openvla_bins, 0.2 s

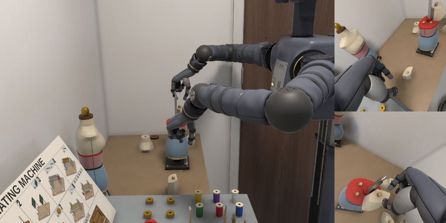R 60 -65 1465, 3 95 30, -96 -5 27, 12, tips 15 28 124, 15 66 125, 7 43 74, -10 40 66, -22 39 59. L 62 98 1106, 19 86 48, 81 14 -57, 10, tips 14 -29 124, 15 -66 126, 6 -44 74, -10 -40 66, -21 -39 60. Base. Camera 680, -3 -96 -29

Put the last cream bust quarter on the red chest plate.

136 121 138 131 153 134 36 128 128 128 128 128 128 128 128 128 128 128 128 128 128 128 128 128 128 128 128 128 28 128 128 128 128 128 128 128 128 128 128 128 128 128 128 128 128 128 128
